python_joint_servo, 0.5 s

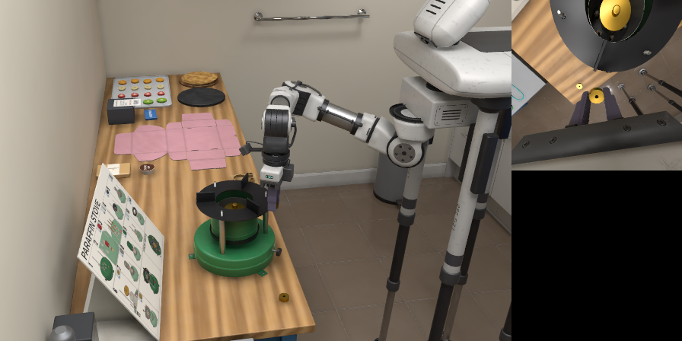R joints 34 105 -75 105 -72 100 -79, 673 164 1012, 1 0 -100, -44 -90 -1, 24. Torso joints 582. Base. Camera 952 1335 1768, -17 -86 -48, -98 19 1
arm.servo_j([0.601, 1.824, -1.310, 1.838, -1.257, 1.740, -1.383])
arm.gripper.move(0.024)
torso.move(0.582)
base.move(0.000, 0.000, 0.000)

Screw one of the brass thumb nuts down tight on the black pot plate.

arm.servo_j([0.808, 1.805, -1.288, 1.909, -1.252, 1.747, -2.450])
arm.gripper.move(0.000)
